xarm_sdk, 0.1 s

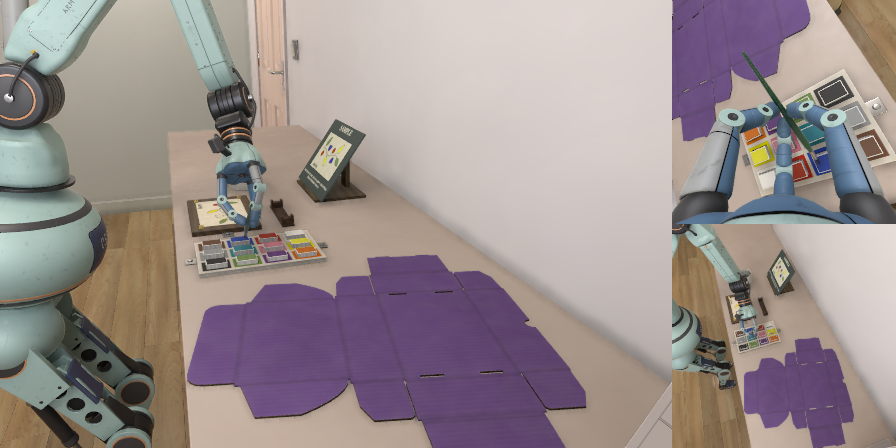R 352 -212 89, 0 -68 -74, -47 65 -60, 10, tips 0 -13 146, 10 6 145, -11 7 146. Base. Camera 237 -1127 418, 28 89 -35, 96 -30 0
arm.set_servo_cartesian([352.3, -211.9, 89.1, -141.0, -18.6, -158.2])
arm.set_gripper_position(57)
arm.move_thumb(0.0, -13.2, 146.4)
arm.move_index(10.3, 5.8, 145.3)
arm.move_middle(-11.4, 6.7, 146.5)
base.move(0.0, 0.0, 0.0)

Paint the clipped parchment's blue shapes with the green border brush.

arm.set_servo_cartesian([339.7, -211.2, 88.2, -141.0, -18.6, -158.2])
arm.set_gripper_position(0)
arm.move_thumb(0.0, -12.0, 145.8)
arm.move_index(6.0, 3.4, 143.0)
arm.move_middle(-9.4, 7.5, 145.9)
base.move(0.0, -0.2, 0.0)
